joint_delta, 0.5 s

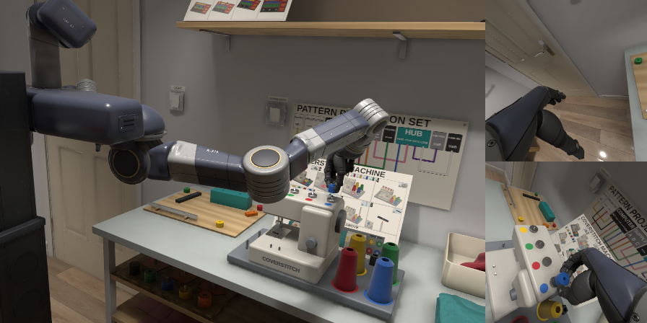R joints 83 93 -63 44 107 -95 -62, 415 -612 273, 0 0 -100, 88 48 0, 21, tips 15 29 124, 24 66 125, 6 65 125, -10 43 56, -22 41 51. L joints 58 95 -72 109 -116 99 -104, 489 270 251, 0 0 -100, -86 -50 0, 96, tips 15 12 123, 21 -106 124, 4 -106 125, -13 -107 122, -28 -104 102. Torso joints 541. Base. Camera -583 -720 579, 90 35 -25, 37 -93 6

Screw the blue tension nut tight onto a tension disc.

R502499500509499502506485t502514495i499491498m500494497r500500500l500500500 B500500500
